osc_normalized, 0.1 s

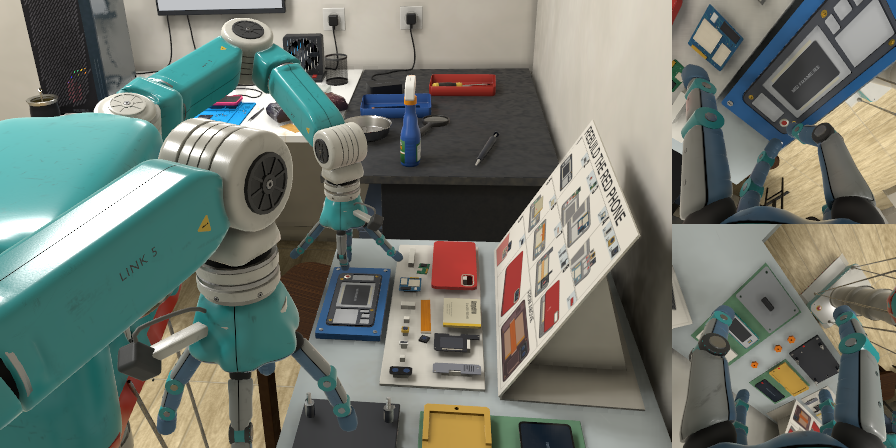R 315 -329 286, 0 0 -100, 0 100 0, 126, tips 0 -73 123, 72 0 123, 0 72 123, -72 0 123. L 369 345 48, 0 1 -100, -12 -99 -1, 12, tips 0 13 123, 92 0 112, 0 -13 123, -92 0 112. Base. Camera 410 -782 687, -4 89 -45, 100 2 -5

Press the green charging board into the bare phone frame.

[0.000, 0.000, 0.000, 0.000, 0.000, 0.000, -1.00, 0.000, 0.000, 0.000, 0.000, 0.000, 0.000, 0.000, 0.000, 0.000, 0.000, 0.000, 0.000, 0.000, 0.000, 0.000, 0.000, 0.000, 0.000, 0.79, 0.000, 0.000, 0.000, 0.000, 0.000, 0.000, 0.000, 0.000, 0.000, 0.000, 0.000, 0.000, 0.000, 0.000, 0.000]
